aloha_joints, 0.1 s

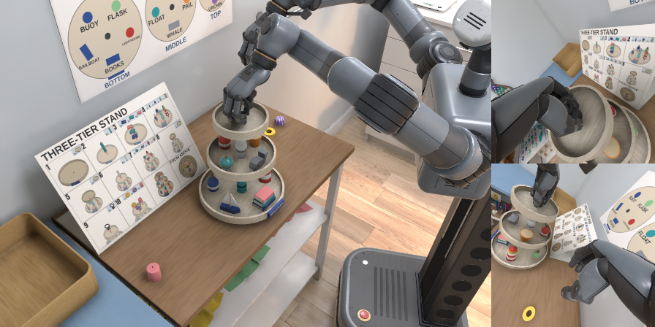R joints 102 75 -74 105 105 -64 15, 601 -130 303, 0 0 -100, 77 64 0, 42, tips 17 18 124, 26 76 125, 6 76 125, -13 40 67. L joints 128 54 -104 100 96 -94 113, 602 121 295, -1 0 -100, -63 -78 1, 22, tips 17 -27 123, 25 -63 125, 6 -66 125, -14 -59 121. Torso joints 542. Base. Camera 393 1018 970, 16 -72 -68, -98 -21 0
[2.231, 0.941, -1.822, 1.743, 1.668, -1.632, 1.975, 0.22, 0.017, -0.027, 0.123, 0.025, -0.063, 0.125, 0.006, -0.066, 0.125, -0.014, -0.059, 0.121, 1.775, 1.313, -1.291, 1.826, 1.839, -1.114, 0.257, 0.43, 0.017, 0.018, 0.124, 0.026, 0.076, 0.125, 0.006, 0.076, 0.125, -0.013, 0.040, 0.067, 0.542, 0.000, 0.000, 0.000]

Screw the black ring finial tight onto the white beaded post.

[2.175, 1.134, -1.758, 1.910, 1.534, -1.380, 1.552, 0.07, 0.018, -0.044, 0.119, 0.024, -0.053, 0.122, 0.006, -0.060, 0.123, -0.013, -0.058, 0.121, 1.775, 1.312, -1.291, 1.825, 1.839, -1.115, 0.256, 0.44, 0.017, 0.018, 0.124, 0.026, 0.076, 0.125, 0.006, 0.077, 0.125, -0.013, 0.040, 0.067, 0.542, 0.000, 0.000, 0.000]
